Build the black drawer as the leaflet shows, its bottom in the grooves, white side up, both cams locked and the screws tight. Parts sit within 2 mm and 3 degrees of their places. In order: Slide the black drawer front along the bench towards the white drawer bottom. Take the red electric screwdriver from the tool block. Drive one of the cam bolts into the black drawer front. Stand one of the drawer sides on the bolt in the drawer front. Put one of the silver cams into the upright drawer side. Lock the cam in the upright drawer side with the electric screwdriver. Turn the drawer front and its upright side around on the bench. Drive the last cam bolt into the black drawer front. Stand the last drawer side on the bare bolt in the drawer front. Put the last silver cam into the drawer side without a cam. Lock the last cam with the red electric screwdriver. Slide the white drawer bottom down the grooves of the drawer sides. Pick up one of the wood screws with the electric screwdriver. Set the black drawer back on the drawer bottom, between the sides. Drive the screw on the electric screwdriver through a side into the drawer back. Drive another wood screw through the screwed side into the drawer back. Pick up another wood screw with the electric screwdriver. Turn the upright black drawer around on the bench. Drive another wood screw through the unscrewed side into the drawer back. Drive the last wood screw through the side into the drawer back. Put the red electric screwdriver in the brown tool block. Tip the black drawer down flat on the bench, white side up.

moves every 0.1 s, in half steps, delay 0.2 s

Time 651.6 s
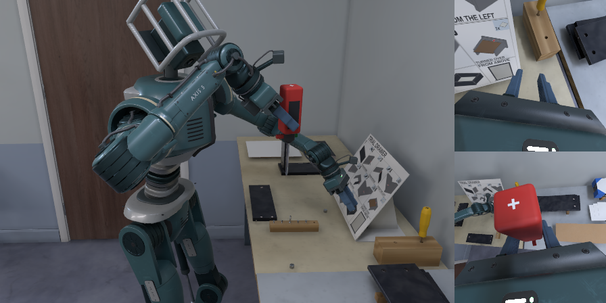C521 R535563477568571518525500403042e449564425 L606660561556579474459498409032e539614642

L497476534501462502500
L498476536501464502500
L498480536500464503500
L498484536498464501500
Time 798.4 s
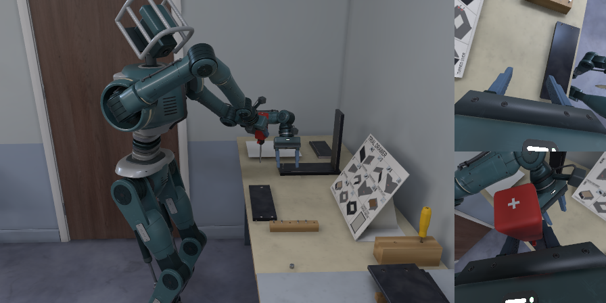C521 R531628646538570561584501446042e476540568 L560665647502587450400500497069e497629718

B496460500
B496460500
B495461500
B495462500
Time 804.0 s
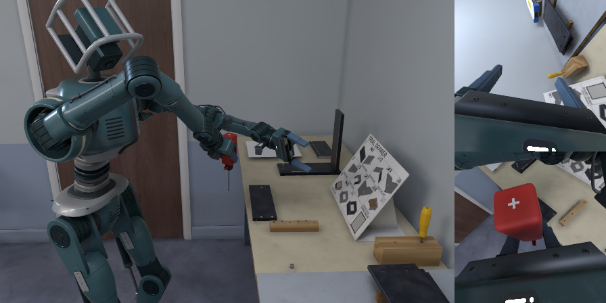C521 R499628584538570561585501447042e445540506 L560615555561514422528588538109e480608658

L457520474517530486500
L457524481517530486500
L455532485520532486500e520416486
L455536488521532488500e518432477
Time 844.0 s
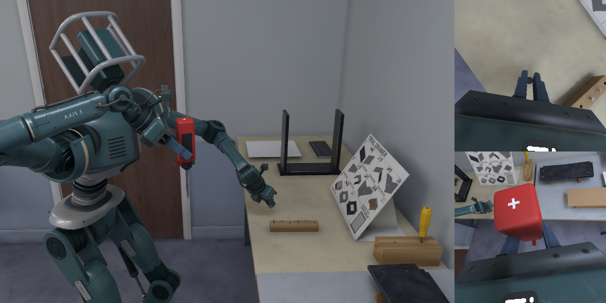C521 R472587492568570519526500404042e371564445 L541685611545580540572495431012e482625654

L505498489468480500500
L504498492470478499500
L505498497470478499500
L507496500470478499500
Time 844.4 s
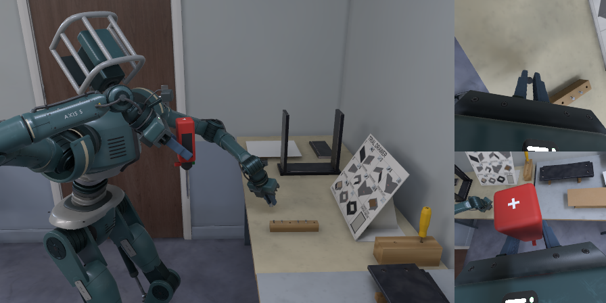C521 R472587492568571519526500404042e371564445 L542684608539588527581480445012e480625657

L511496505471476501500e492494520
L511496509473474500500e492494520
L514496512473474497500e489496522
L513496515473474497500
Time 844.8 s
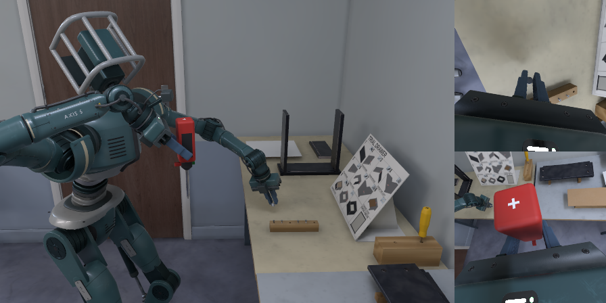C521 R472587492568571519526500403042e371564445 L544683608536592514589470465012e478625661

L514496520474474498500
L515496524474474498500
L515496528475474496500
L515496536475472496500
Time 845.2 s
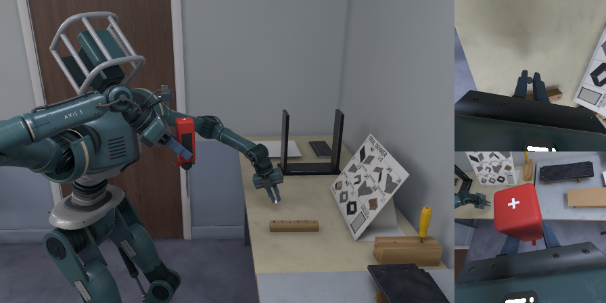C521 R472587492568571519526500404042e371564445 L547683612536593503593465490012e475624666

L515496538476470497500
L516496543478470496500
L515496548479470495500
L515496553479470495500
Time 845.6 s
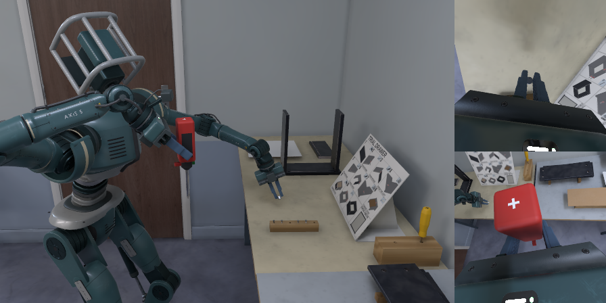C521 R472587492568570519526500404042e371564445 L550682619539592493591463516012e470623672

L513496557479470495500
L513496560481470494500
L512496565481470494500
L511496571480468492500
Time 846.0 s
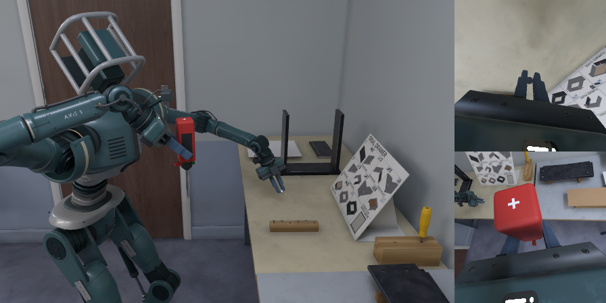C521 R472587492568571519526500404042e371564445 L553681631544589489584464541012e465621679

L509496575481468491500
L507496579484470492500
L506494584484468492500
L503494584484468492500
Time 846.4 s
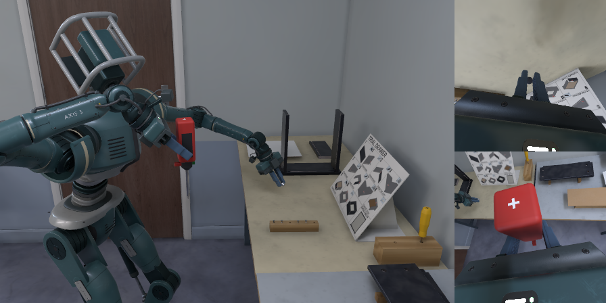C521 R472587492568570519526500404042e371564445 L555681646552585487569467564012e459616685

L500492573486474490500
L498494560491480491500
L499496554493482493500e476502512
L499494554493482493500e470524509
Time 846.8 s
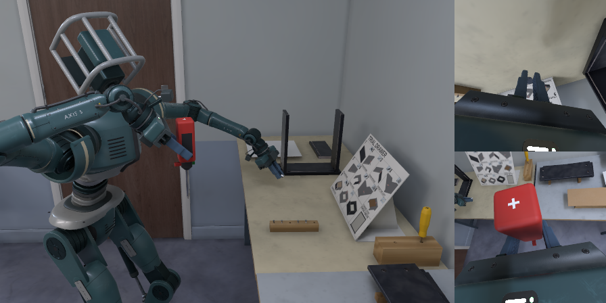C521 R472587492568570519526500404042e371564445 L555679662559580490552471580012e454611690

L494496561493480493500e464534508
L495492565491478491500e461532508
L493490573490476490500e460534506
L489486591491472487500e455536505
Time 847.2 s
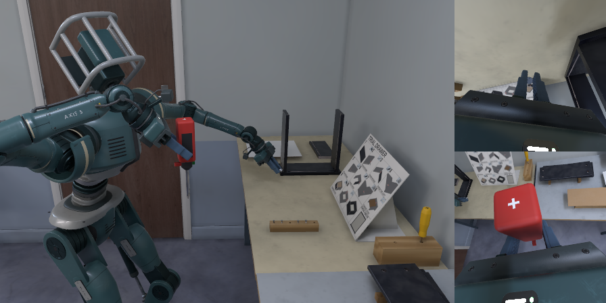C521 R472587492568571519526500404042e371564445 L555678674564576494539474588012e447617692

L482482603490470485500e452536505
L479478613491468484500e450544499
L481482609491468484500e459556487
L489496599494470485500e479562473
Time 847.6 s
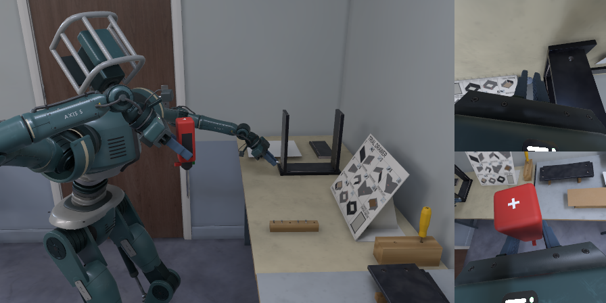C521 R472587492568571519526500404042e371564445 L551676694571570502518479596012e437624693

L501516578496478488500e505562465
L520536542498488494500e530556456
L528540515e540542460
L520524501e525520477
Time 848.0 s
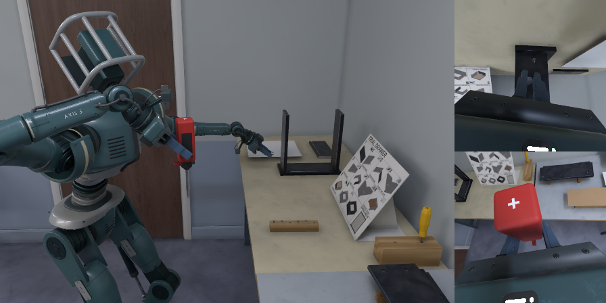C521 R472587492568570519526500404042e371564445 L550677712576564512498483598012e436637686

Le509506491
hold
hold
hold
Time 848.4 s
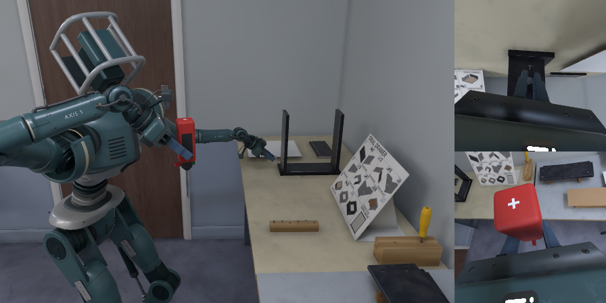C521 R472587492568570519526500404042e371564445 L553682713576564513498483598012e440639683

L508520504
L516538508
L519546509500498500500
L519538509
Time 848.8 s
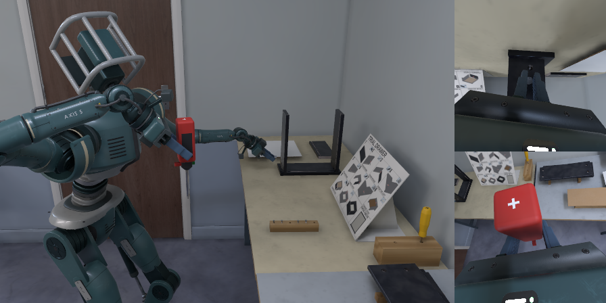C521 R472587492568570519526500403042e371564445 L554684713576564513498483598012e443640681

L519524506
L520510503
L513502501
L504500502
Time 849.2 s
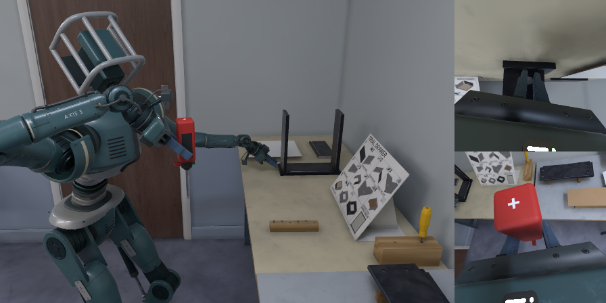C521 R472587492568571519526500403042e371564445 L559691715576563513497483598012e450640677

hold
hold
L500500500
hold
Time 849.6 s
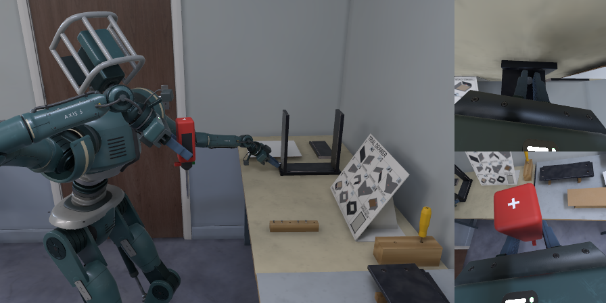C521 R472587492568571519526500404042e371564445 L560691715576563513497482598012e451640677

hold
L503502500
L504502499
hold
L503500500
L503500500
L503500500
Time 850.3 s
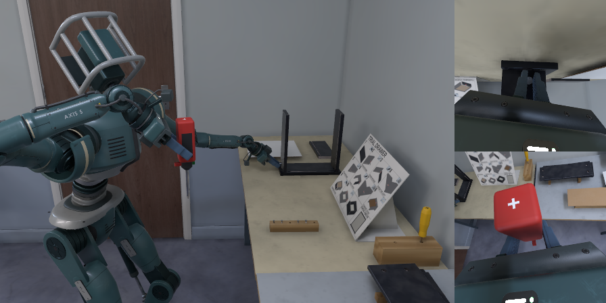C521 R472587492568571519526500404042e371564445 L560691715576564513497482598012e452640676

L503500500
L503498500
hold
L502500499
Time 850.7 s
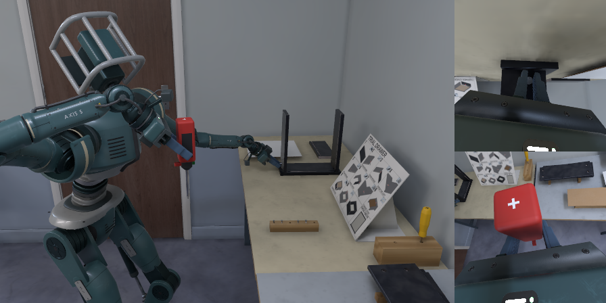C521 R472587492568571519526500404042e371564445 L561691715576563513497483598012e453640676

hold
L503500500
hold
L501500502
L501500502
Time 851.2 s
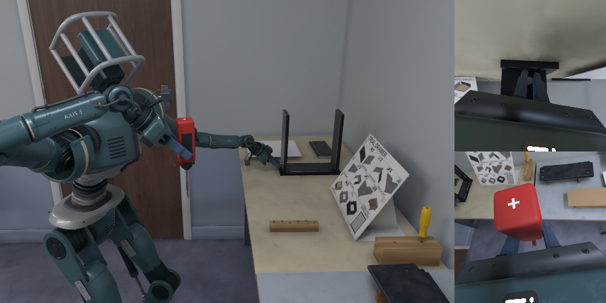C521 R472587492568571519526500404042e371564445 L562691715576563513497483598012e453639675

L503500500
hold
L503500500
L503502500
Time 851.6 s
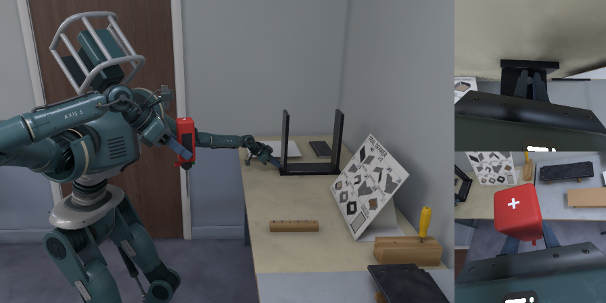C521 R472587492568571519526500404042e371564445 L562691715576563513497483598012e454639675

L501506502
L500506500
hold
hold
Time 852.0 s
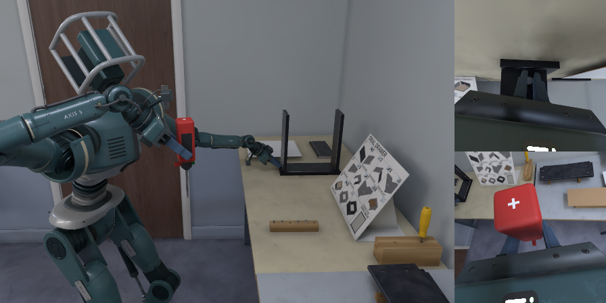C521 R472587492568570519526500404042e371564445 L562691715577563513497482598012e455639675

L500502500
hold
L500500500
hold
hold
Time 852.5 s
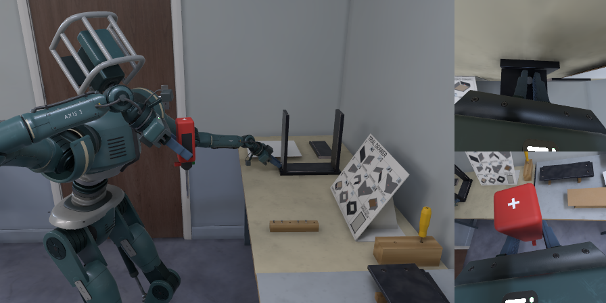C521 R472587492568571519526500404042e371564445 L562691715576563513497483598012e454639675

L500500500500500500516
hold
hold
hold
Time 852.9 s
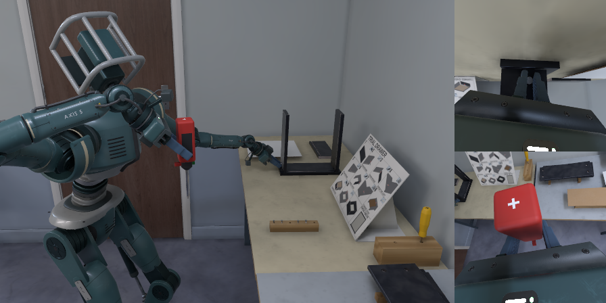C521 R472587492568571519526500403042e371564445 L562691715576563513497483598022e454639675

hold
hold
L478492501
L454480498
L444450493
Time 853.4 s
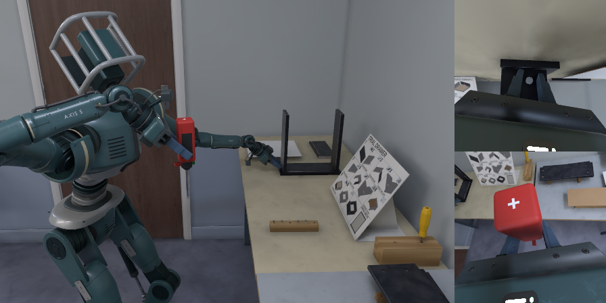C521 R473587492568571519526500403042e371564445 L561691715576563513497483598028e452640676

L446424482e414498538
L440432457e417528507
L430460439e422564469
L425482428e429582438
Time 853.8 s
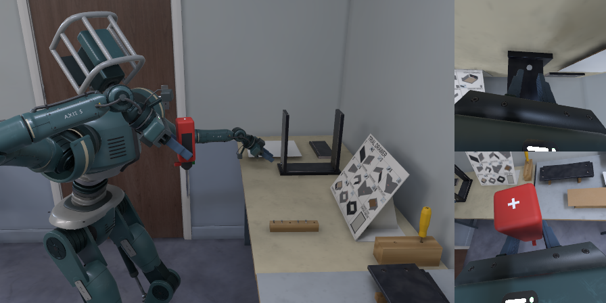C521 R472587492568571519526500404042e371564445 L548679710576563514497482598028e434642683

L426494423e440584418
L428502419e448580402
L428504416e456574389
L427502414e455560387
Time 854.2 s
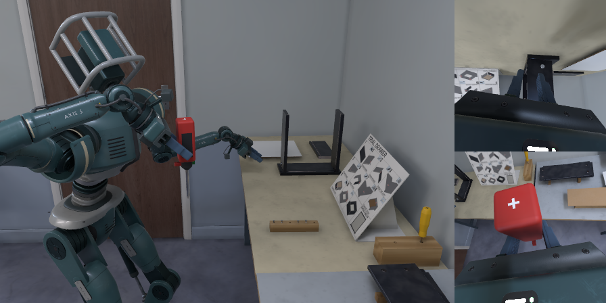C521 R472587492568571519526500403042e371564445 L533676694576563514497483598028e420659667

L430502415e456546389
L430504415e449532396
L434504417e453524396
L458502447e474512428
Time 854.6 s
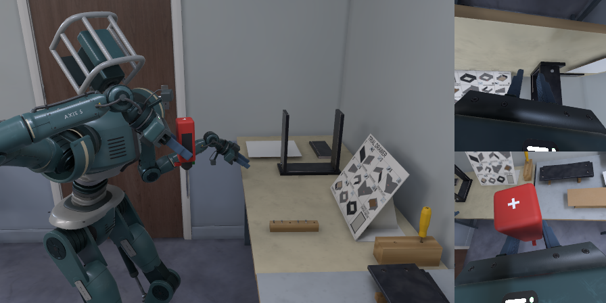C521 R472587492568571519526500403042e371564445 L517676676576563514496483598028e409669644

hold
L502504496
hold
hold
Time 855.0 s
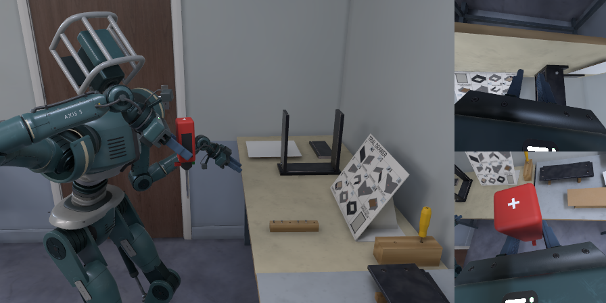C521 R472587492568571519526500404042e371564445 L512676670576563514497483598028e406670635

hold
hold
L500502497
hold
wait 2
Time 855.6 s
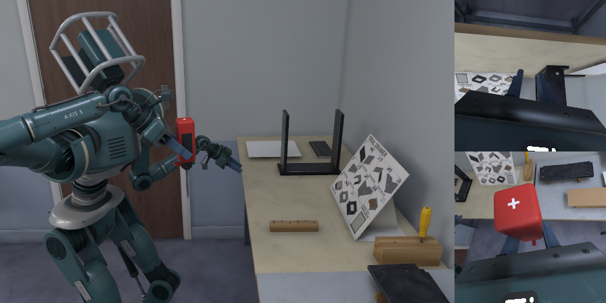C521 R472587492568571519526500404042e371564445 L512676669576563513497483599028e406670635

hold
B500502501
B501506503
B501509504
B502512506
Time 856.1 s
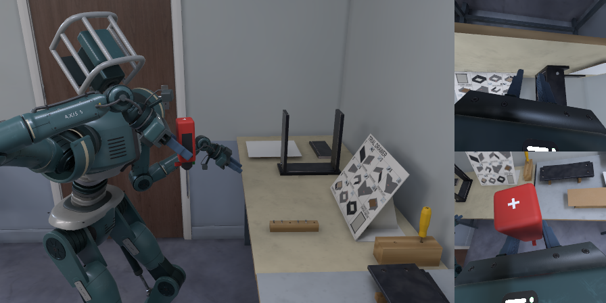C521 R473587493568570519527500404042e372564446 L512676670576563514497483598028e406670636

B502515507
B502518509
B502520510
B503523511
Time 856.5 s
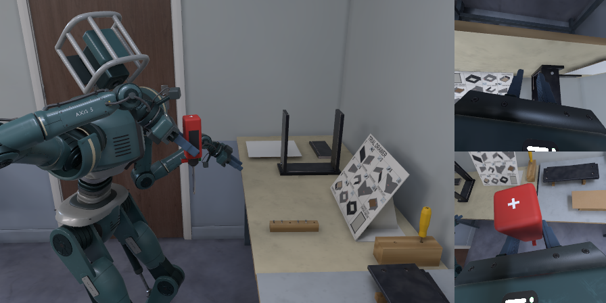C521 R478587501568571520529500404042e378564451 L513676679576563515495483598028e408670642

B503525512
B504527513
B504530514
B504532515
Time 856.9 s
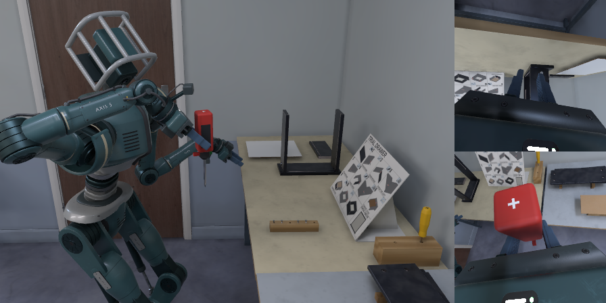C521 R485587514567571523532500405042e387564460 L514676693575563518491483598028e410670652

B504533516
B504535517
B504537518
B504538518
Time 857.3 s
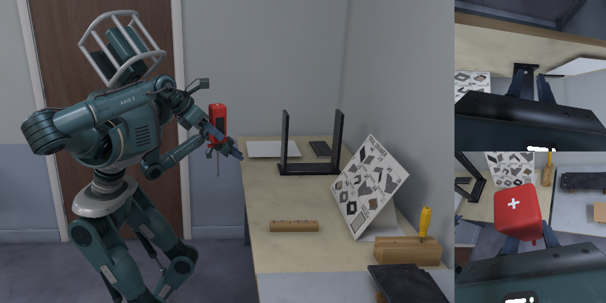C521 R494587531566570526536500407042e399564473 L515676711575563521487483598028e413670666

B505539519
B505540519
B505540519
B505541519
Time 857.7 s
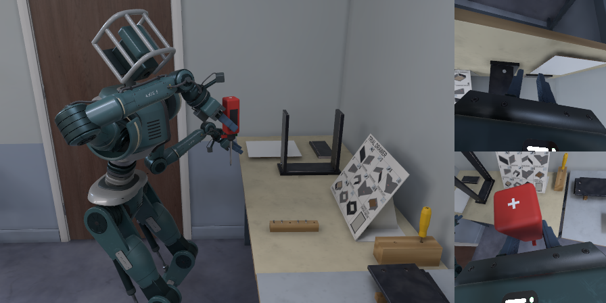C521 R504587552564571529541500409042e411564489 L514676733573563525481483597028e415670682

B505540519
B505541520
B505540520
B504540519
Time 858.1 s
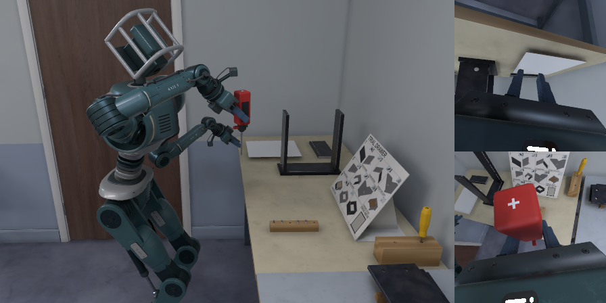C521 R512587575563571533547500412042e424564506 L513676756572563529476483595028e416670699

B504539518
B504538518
B505536518
B505534517
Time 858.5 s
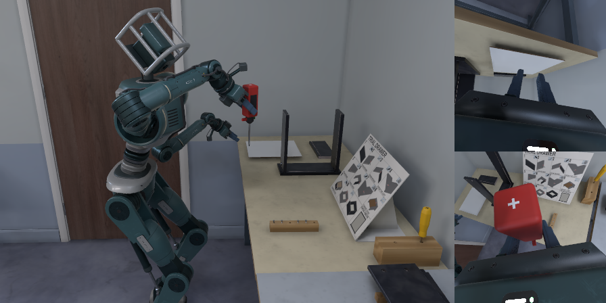C521 R519587597561571537551500414042e435564524 L510676778570563533470483594028e417670716

B504533516
B503531515
B503530514
B504527513
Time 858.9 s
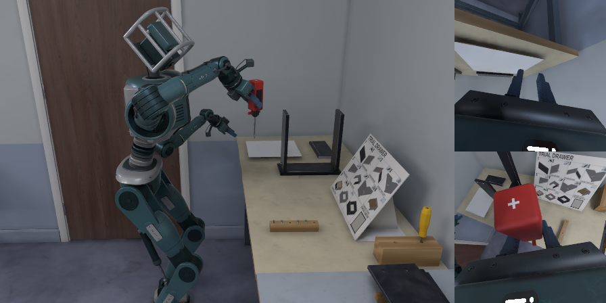C521 R525587616559571539556500417042e444564539 L506676796568563537466483592028e416670730

B504524512
B503522511
B502520509
B502517508
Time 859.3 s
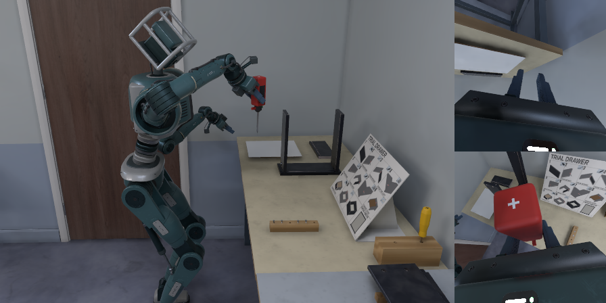C521 R528587631557571542559500419042e450564551 L503676810567563539463483591028e415670741

B502514507
B502511505
B501508503
B500505502
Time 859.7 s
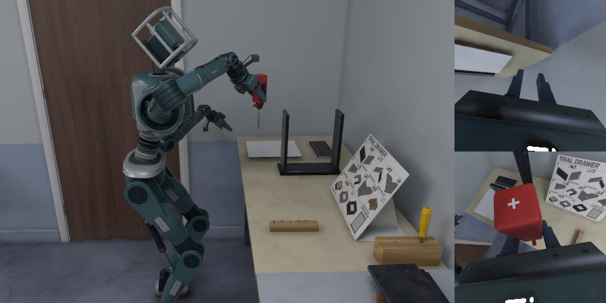C521 R530587639557571543560500420042e453564558 L501676818566563541461483590028e415670747

hold
hold
hold
hold
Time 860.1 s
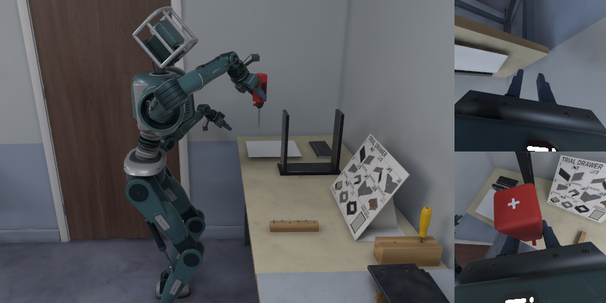C521 R530587641556571543560500420042e454564559 L500676820566563541460483590028e415670748

hold
R496512515489488495500e515502504 L532480475493514497540
R492524530480478492500e528496512 L564458452488530494540
R490532539474474491500e529484516 L579448442487536495540
R489530537474472491500e524476520 L577450439487536495540
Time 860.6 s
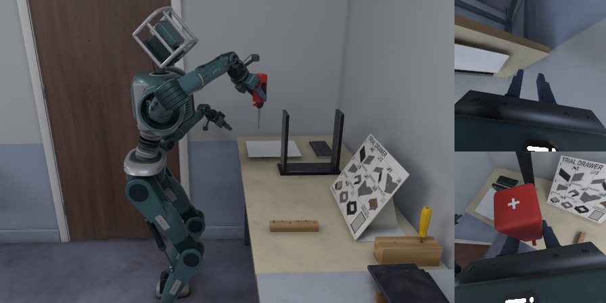C521 R529589643555572542565495424042e457564560 L505673816569563534466486593033e417670752

R490530534476472490500 L573446436487536495540
R490532534474472491500 L570444433487536495540
R491532536473474490500 L568440430487538495539
R489534537475474488500 L564438428487538495500
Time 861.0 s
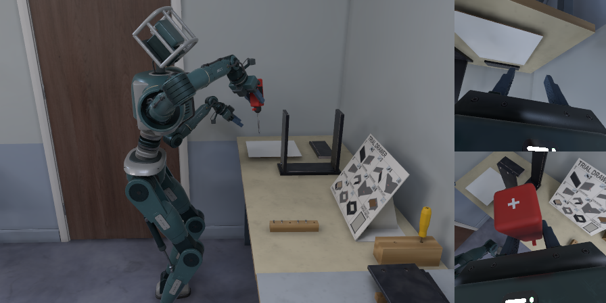C521 R527596650552576539578477441042e462559565 L520662803577563509492496600069e428669763

R489536537476474490500 L559436427489538495500
R490536534474472491500 L555432422490538497500
R493536535474472491500 L551432420490538497500
R491538536474472491500e530476542 L547430421492538496500
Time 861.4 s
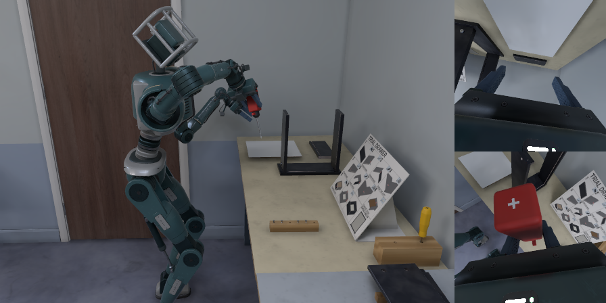C521 R525603658550579534585462463042e469554572 L534648788578560482519504598104e443665771

R490540534476474490500e529474548 L541430420493538497500
R490540534476474490500 L537428417495538496500
R493540535474474491500 L532428414496538498500
R491542536475472493500 L527430413496538498500
